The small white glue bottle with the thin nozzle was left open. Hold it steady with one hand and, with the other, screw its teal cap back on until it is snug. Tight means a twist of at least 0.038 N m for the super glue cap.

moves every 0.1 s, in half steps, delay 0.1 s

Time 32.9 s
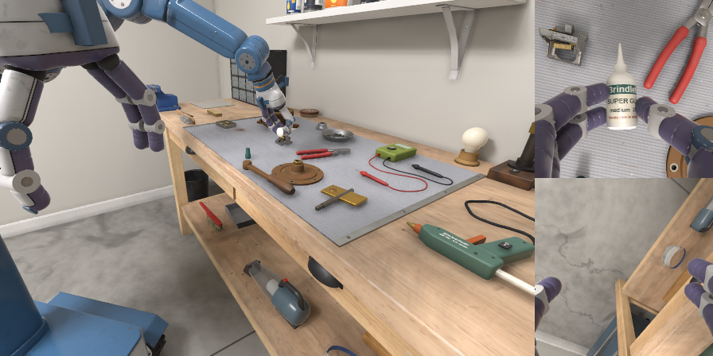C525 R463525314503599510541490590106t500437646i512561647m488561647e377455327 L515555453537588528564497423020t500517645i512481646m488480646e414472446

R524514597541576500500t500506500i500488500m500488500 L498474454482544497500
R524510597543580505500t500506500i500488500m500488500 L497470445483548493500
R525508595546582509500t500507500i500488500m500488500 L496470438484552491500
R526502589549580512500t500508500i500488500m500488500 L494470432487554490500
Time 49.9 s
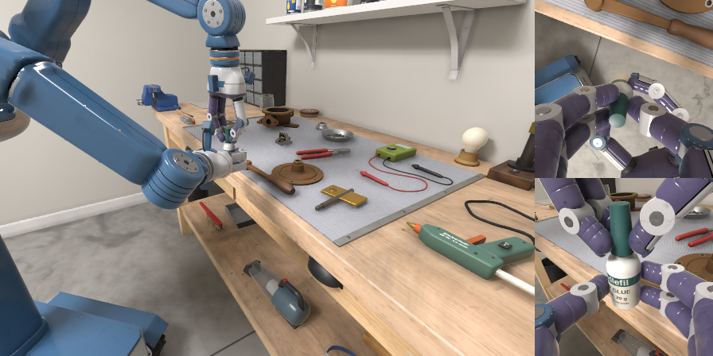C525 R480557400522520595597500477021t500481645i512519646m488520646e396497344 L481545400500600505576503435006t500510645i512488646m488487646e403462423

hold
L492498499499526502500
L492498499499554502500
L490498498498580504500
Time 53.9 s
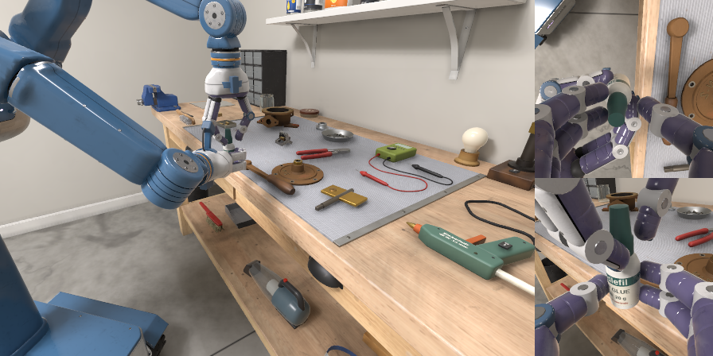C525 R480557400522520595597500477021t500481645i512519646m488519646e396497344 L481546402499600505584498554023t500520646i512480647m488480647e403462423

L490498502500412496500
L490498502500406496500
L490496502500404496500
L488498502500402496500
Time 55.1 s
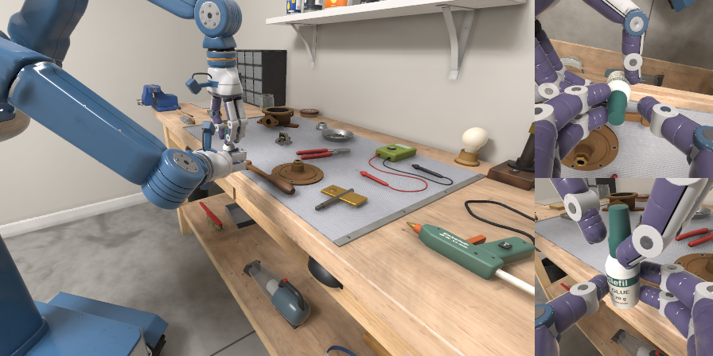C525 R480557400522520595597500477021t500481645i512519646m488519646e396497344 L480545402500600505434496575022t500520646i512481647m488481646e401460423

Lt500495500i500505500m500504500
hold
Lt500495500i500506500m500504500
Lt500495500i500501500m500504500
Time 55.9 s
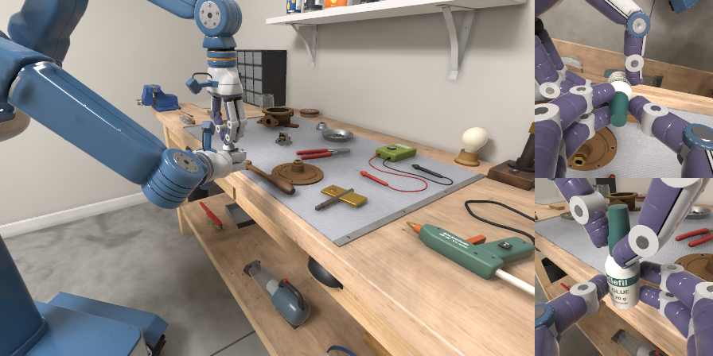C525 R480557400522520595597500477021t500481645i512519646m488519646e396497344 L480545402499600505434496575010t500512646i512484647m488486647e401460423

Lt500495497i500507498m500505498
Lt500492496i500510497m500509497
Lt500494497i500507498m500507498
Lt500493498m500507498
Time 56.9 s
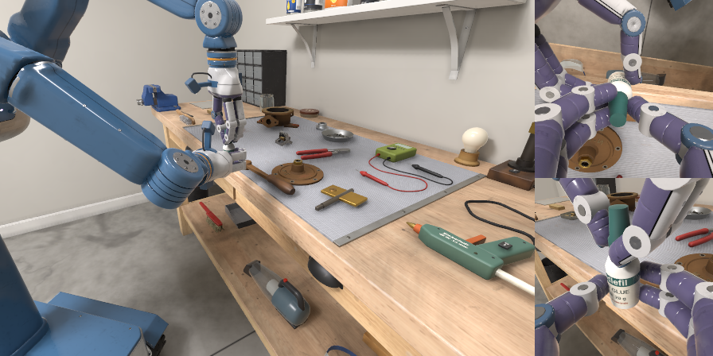C525 R480557400522520595597500477021t500481645i512519646m488519646e396497344 L480545402499600504444496583007t500510645i512486647m488487647e402460423

L497498503501574503500i500507497m500507497
L497498503498574504500t500492496i500508497m500508497
L497498503498572504500t500490496i500509497
L495498502499562502500
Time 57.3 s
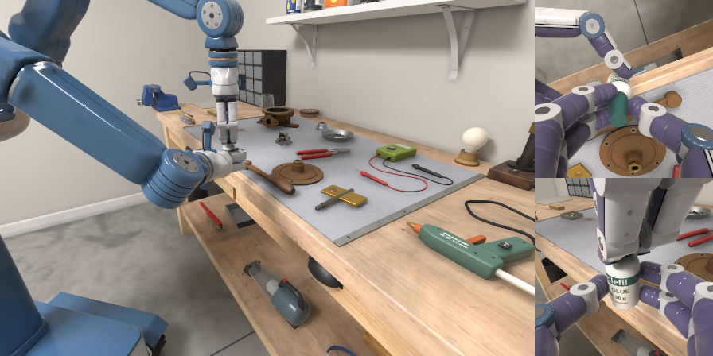C525 R480557400522520595597500477021t500481645i512519646m488519646e396497344 L480545402499600504492496600006t500510645i512486647m488487646e402460424

L496498500501550503500m500508497
L496498500501542503500t500493496i500507497m500507497
L496498500499540502500t500494497m500506498
L496498500500542500500
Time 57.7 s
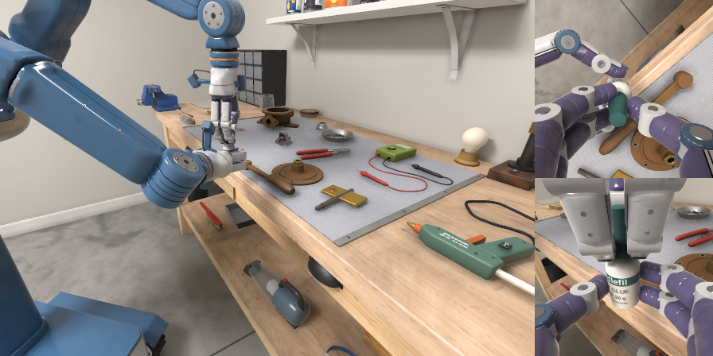C525 R480557400522520595597500477021t500481645i512519646m488519646e396497344 L481546402499600505527496596006t500510645i512486647m488487646e403461424

L496498500500542500500i500506498
L496498500499542502500m500505498
L496498500499542502500
L496498500499542502500
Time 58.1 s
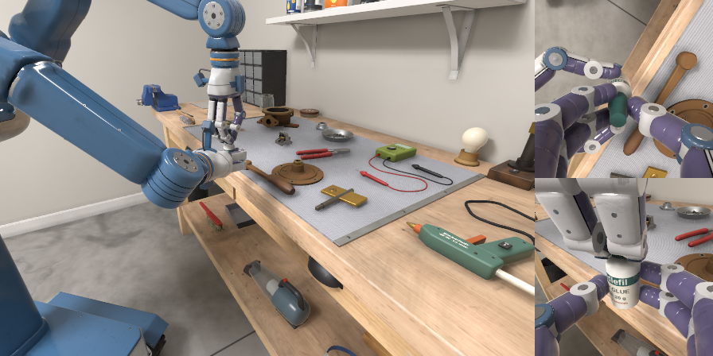C525 R480557400522520595597500477021t500481645i512519646m488519646e396497344 L481545402499600505555497584006t500510645i512486647m488487646e403461424

L494498500499540502500
L494498500499540502500
L494498500500540500500
L494498500500532500500t500492497i500508497m500506498
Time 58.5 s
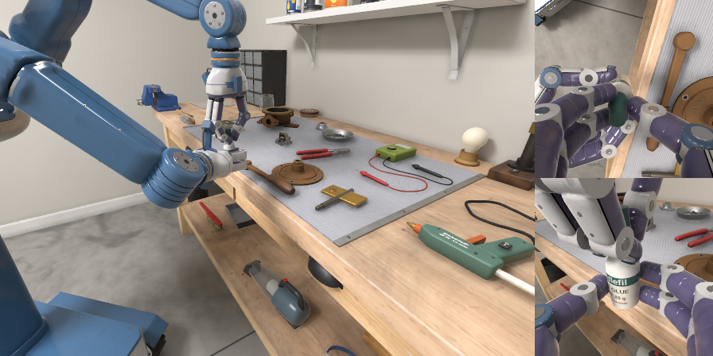C525 R480557400522520595597500477021t500481645i512519646m488519646e396497344 L481545402499600504576498565006t500510645i512486647m488488646e403462424

L494498500500522500500t500491496i500509497
R486500503 L493498501500498500500i500510496m500506498
hold
R484500502
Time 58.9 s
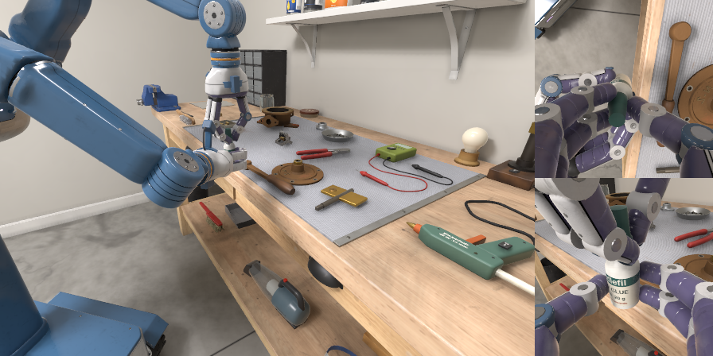C525 R480557400522520595597500477021t500480645i512519645m488519646e396497344 L482545402500600505581498558006t500510645i512486647m488488646e403462423

Rt500516494i500489497
hold
Rt500514494i500491497m500491497
Rt500506498i500496499m500496499
Rt500499500i500501500m500501500
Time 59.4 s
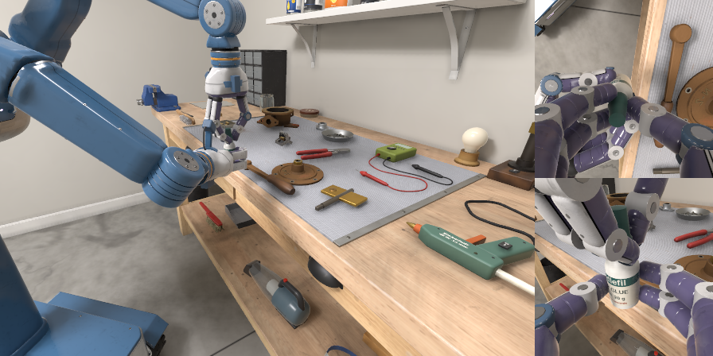C525 R480556400523520595597500477022t500480645i512519646m488519646e396497344 L482545402500600505581498559006t500510645i512486646m488488646e403462423

Rt500497500i500503500m500503500
Rt500496500i500505500m500505500
Rt500489499i500512500m500511500 Lt500494498i500506498m500504499
Ri500509500
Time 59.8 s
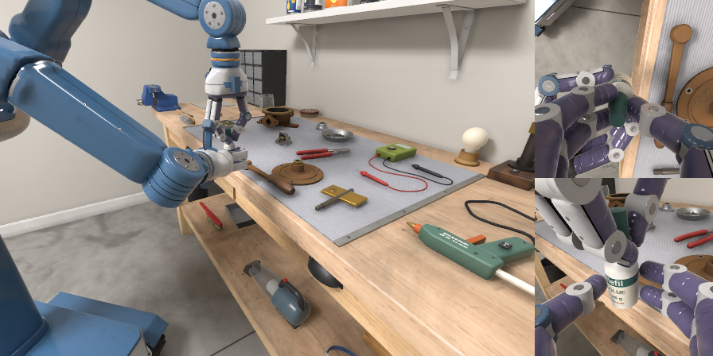C525 R480556400522520595597500477029t500476646i512522646m488522646e396497344 L481546402499600505581498559006t500510645i512487646m488488646e403462424

Rt500493500
Rt500498500i500503500
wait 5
L493498501
L496496514
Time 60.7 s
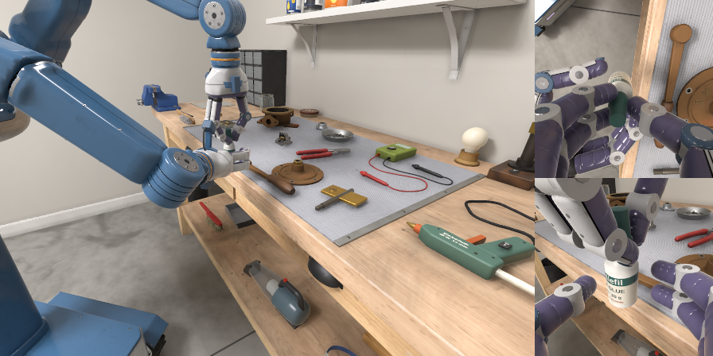C525 R480557400522520595597500477046t500468645i512531646m488531646e396497344 L481545402499600505581498559006t500510645i512486646m488488646e403462424

L501496533
L508494558
L518494577
L528494592
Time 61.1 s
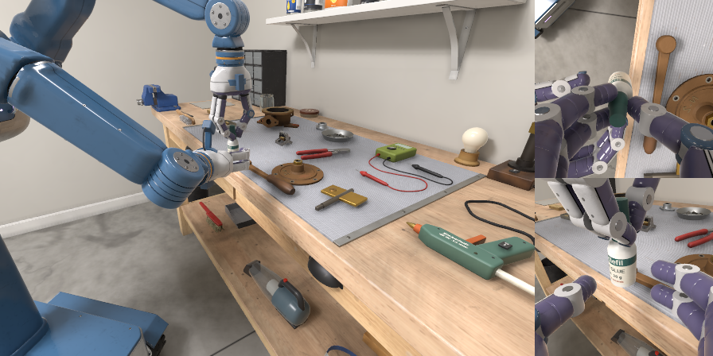C525 R480557400522520595597500477046t500468645i512531646m488531646e396497344 L484545409499600504581498559006t500510645i512486646m488488646e404461427

L534500601
L534510599502500501500t500492497m500506498
L534518599503500503500t500491496i500507498
L527536585502500505500t500490495i500508497m500507497
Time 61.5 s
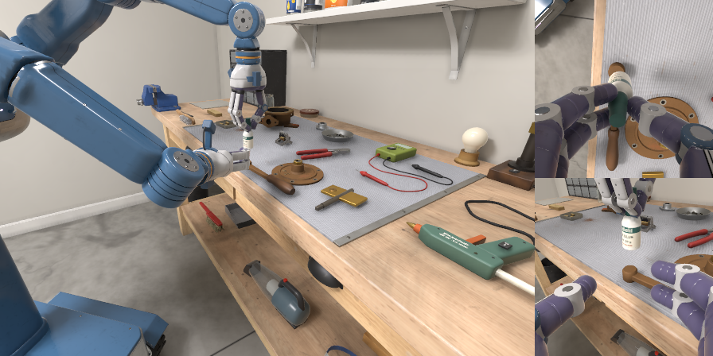C525 R480557400522520595597500477046t500468645i512531646m488531646e396497344 L492546429499600504581498559006t500510645i512486646m488488646e409465440

L517556572502500505500
L501564548502500505500t500491496i500509497
L485562526t500492496i500508497
L475552509t500493497m500506498
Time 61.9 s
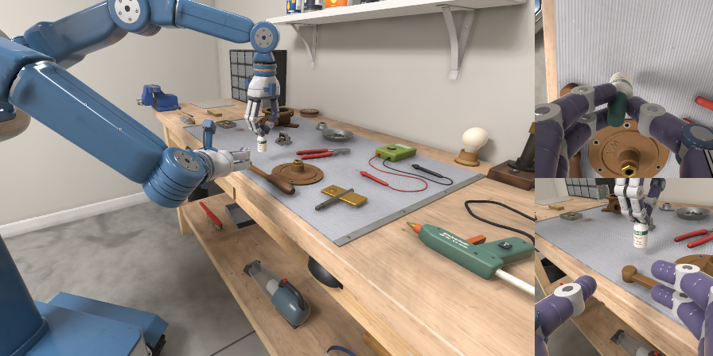C525 R481557400522520595597500477046t500468645i512531646m488531646e396497344 L500554442497600505581499559006t500510645i512486647m488488646e417479446

L469546502t500494498i500506498m500505498
L467534501
hold
L466518503
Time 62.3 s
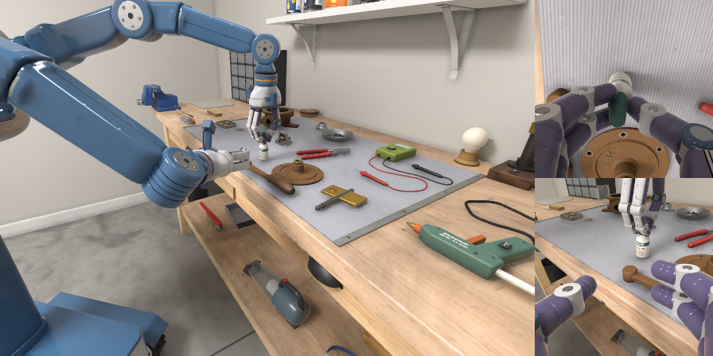C525 R480557400522520595597500477046t500468645i512531646m488531646e396497344 L501559442499600505581498559006t500510645i512486647m488488646e418482446

hold
hold
hold
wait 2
L460520503
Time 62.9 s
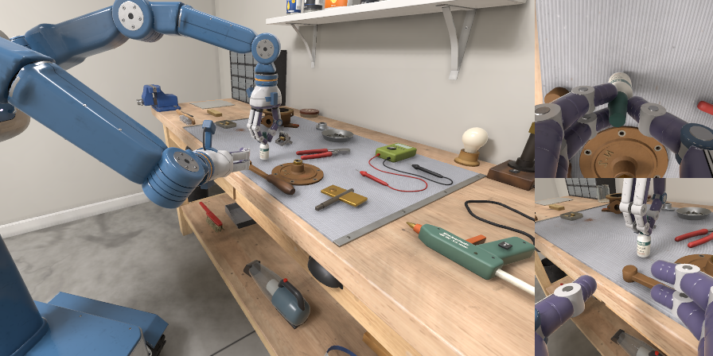C525 R480557400522520595597500477046t500468645i512531646m488531646e396497344 L502559442499600505581498559006t500510645i512486647m488488646e418483446

hold
hold
hold
L462522503
L462526502
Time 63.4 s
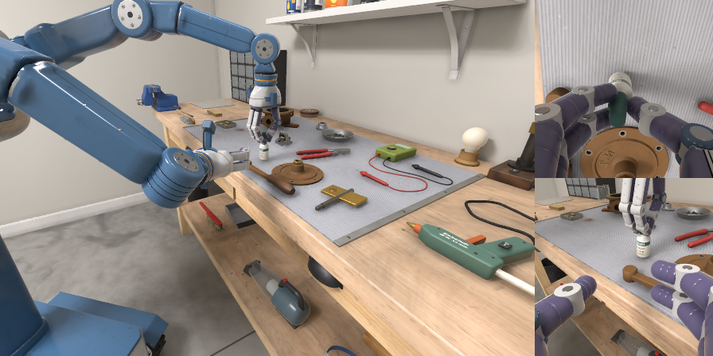C525 R480557400522520595597500477046t500468645i512531646m488531646e396497344 L501559442499600505581498559006t500510645i512486647m488488646e418482446

L462528502
L462528503
L464528504
L464518504t500492496i500507497m500505498
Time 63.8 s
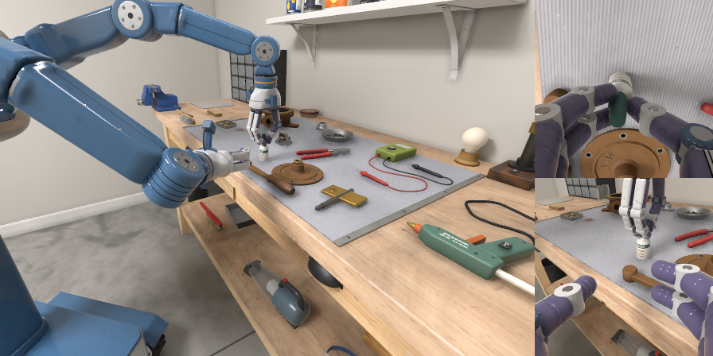C525 R480557400522520595597500477046t500468645i512531646m488531646e396497344 L501560442499600505581498559006t500510645i512486647m488488646e418482446

hold
L464518502
Lm500506498
hold
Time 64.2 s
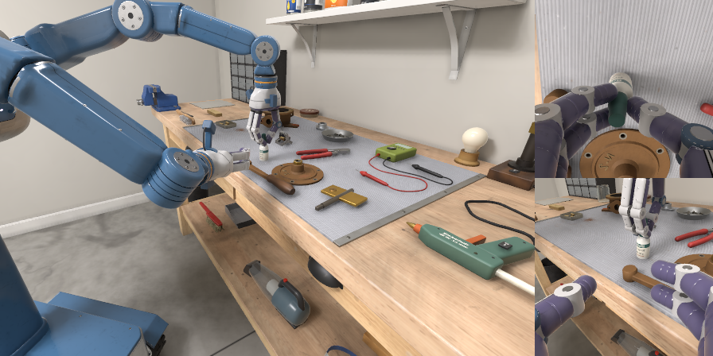C525 R480557400522520595597500477046t500468645i512531646m488531646e396497344 L501560442499600505581498559006t500510645i512486646m488488646e418482446

hold
Lt500495498i500505499m500504499
Lt500499500i500501500m500501500
Lt500502500i500498500m500499500
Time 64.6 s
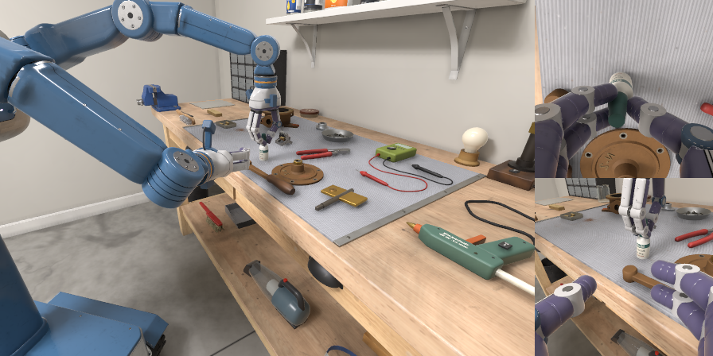C525 R480557400522520595597500477046t500468645i512531646m488531646e396497344 L501560442499600505581498559006t500510645i512486646m488488646e418482446

Lt500504500i500497500m500496500
Lt500508500i500493500m500493500
Lt500515500i500487500m500486500
Lt500512500i500491500m500490500
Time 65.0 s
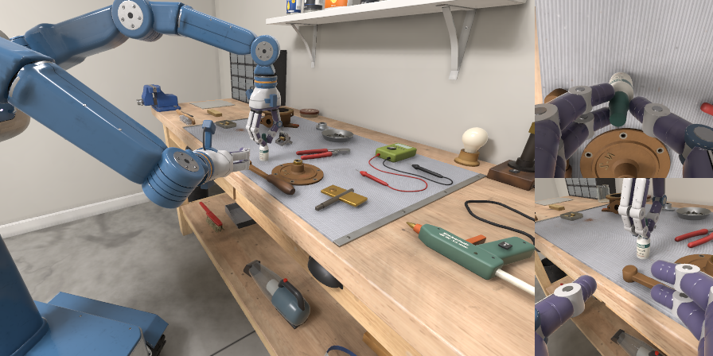C525 R480557400522520595597500477046t500468645i512531646m488531646e396497344 L501560442499600505581498559014t500514645i512483647m488484646e418482446

Li500495500m500494500
Lm500499500
hold
L464516504
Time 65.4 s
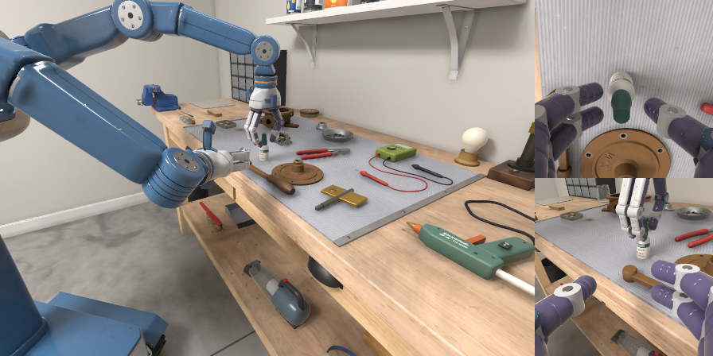C525 R480557400522520595597500477046t500468645i512531646m488531646e396497344 L501560442499600505581498559034t500526645i512474647m488475646e418482446

L462502503
L462484503
L459460504
L455446503
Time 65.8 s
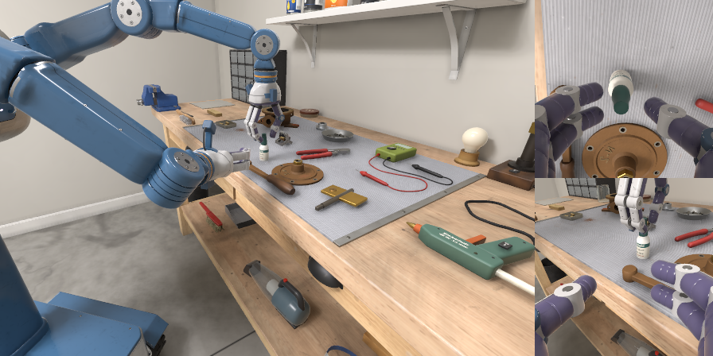C525 R480557400522520595597500477046t500468645i512531646m488531646e396497344 L501555442499600505581498559034t500526645i512474647m488475646e418481446

L451444503
L453450504
L455468503
L460490503501500509500
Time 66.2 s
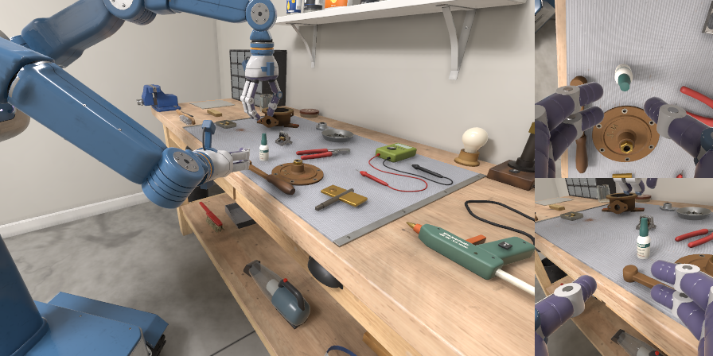C525 R480557400522520595597500477046t500468645i512531646m488531646e396497344 L499539442500600505581497559034t500526645i512474647m488475646e414472447

L464506502
hold
hold
hold
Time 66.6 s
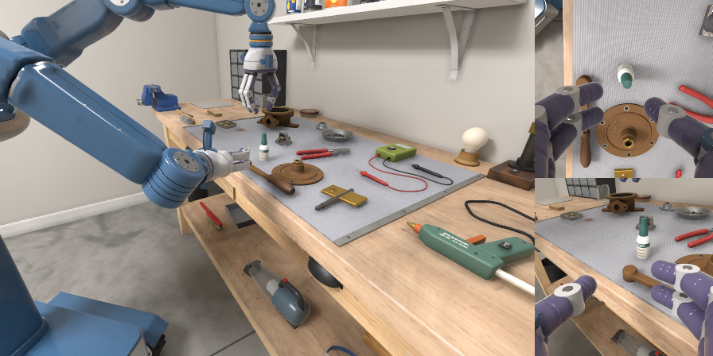C525 R480557400522520595597500477046t500468645i512531646m488531646e396497344 L498537442499600505581498559034t500526645i512474647m488475646e413471447

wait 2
L468520504
L468520504500500504500
hold
L469518502
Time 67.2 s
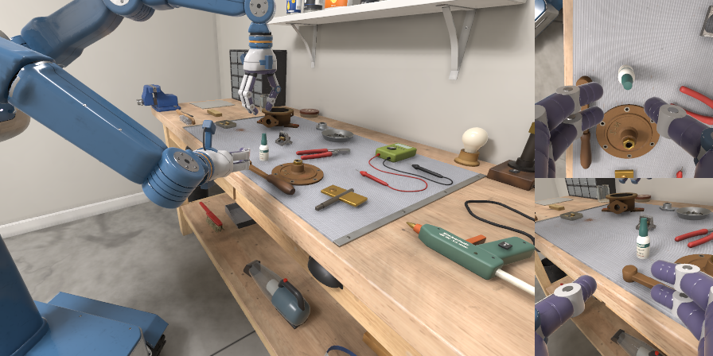C525 R480557400522520595597500477046t500468645i512531646m488531646e396497344 L498537442499600505581498559034t500526645i512474647m488475646e413470447

hold
hold
hold
hold
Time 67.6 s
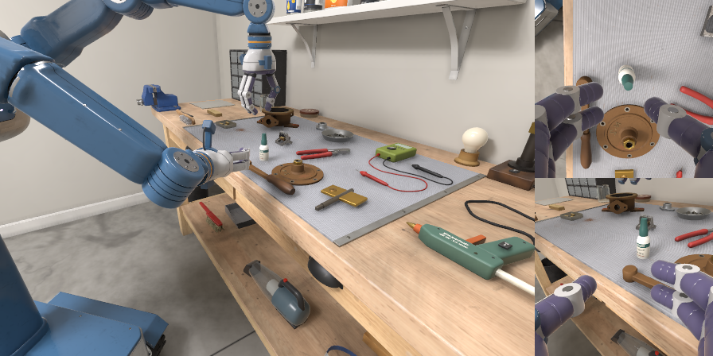C525 R480557400522520595597500477046t500468645i512531646m488531646e396497344 L498537442499600504581498559034t500526645i512474647m488475646e413469448

hold
hold
hold
hold
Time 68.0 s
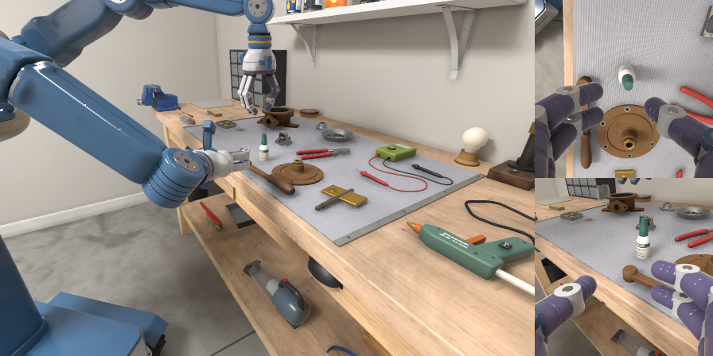C525 R480557400522520595597500477046t500468645i512531646m488531646e396497344 L498537442499600504581498559034t500526645i512474647m488475646e413469448

done
